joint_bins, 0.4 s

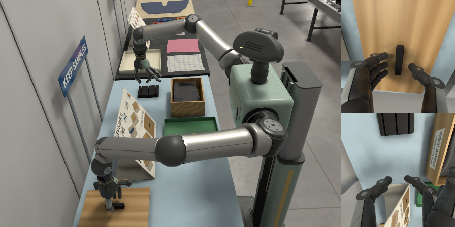R joints 134 46 -148 73 -76 34 -74, 573 -500 203, 1 0 -100, -100 -1 -1, 27, tips 0 -23 145, 23 103 129, 0 22 147, -23 99 132. L joints 105 23 -127 64 -65 27 44, 666 239 55, 0 -4 -100, 0 100 -4, 46, tips 0 33 145, 23 -30 147, 0 -31 146, -23 -30 147. Torso joints 685. Base. Camera 376 959 1052, 3 -80 -60, -100 1 -5

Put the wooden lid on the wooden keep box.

128 128 128 128 128 128 128 54 128 128 128 128 128 128 128 128 128 128 128 128 121 127 128 125 132 125 128 92 128 128 128 128 128 128 128 128 128 128 128 128 128 128 128 128
